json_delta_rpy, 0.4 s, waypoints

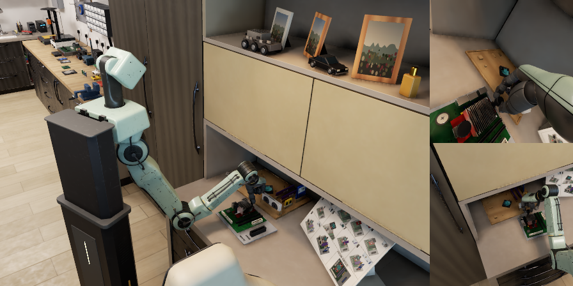R 572 -262 89, 0 0 -100, 100 7 0, 0, tips 6 44 149, 34 66 150, 8 54 85, -14 50 75. Base. Camera -702 -895 1148, 73 49 -47, 56 -83 1

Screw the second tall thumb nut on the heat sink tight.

{"arm": {"position": {"x": 0.0, "y": 0.3, "z": 0.9}, "rotation": {"roll": -0.5, "pitch": -0.3, "yaw": 0.0}, "grip": 0.01, "thumb": {"thumb_x": 17.1, "thumb_y": 10.3, "thumb_z": -3.1}, "index": {"index_x": -6.1, "index_y": -9.6, "index_z": -4.4}, "middle": {"middle_x": 0.0, "middle_y": -0.1, "middle_z": -0.4}, "ring": {"ring_x": 0.0, "ring_y": 0.0, "ring_z": -0.4}}}
